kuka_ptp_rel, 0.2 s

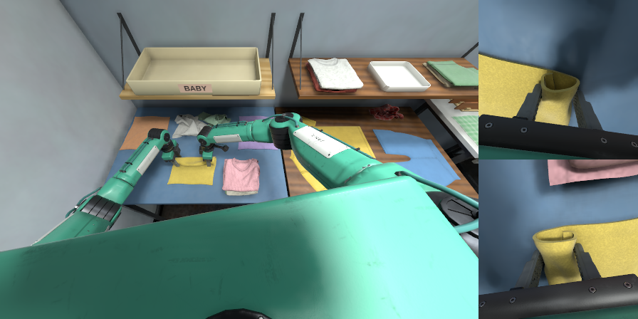R joints 62 0 -105 53 81 -58 -21, 592 72 18, -4 11 -99, -98 18 6, 47. L joints 35 24 -43 65 46 -83 -78, 622 245 19, -7 -9 -99, 98 -19 -5, 47. Torso joints 792. Base. Camera 122 -11 806, 49 -9 -87, -18 -98 0

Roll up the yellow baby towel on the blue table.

R: PTP_REL {A1 0.07, A2 0.01, A3 0.03, A4 0.08, A5 0.03, A6 -0.13, A7 0.04}
R: GRIP(44.3)
L: PTP_REL {A1 -0.23, A2 0.17, A3 0.12, A4 0.37, A5 -0.04, A6 0.38, A7 0.03}
L: GRIP(44.1)
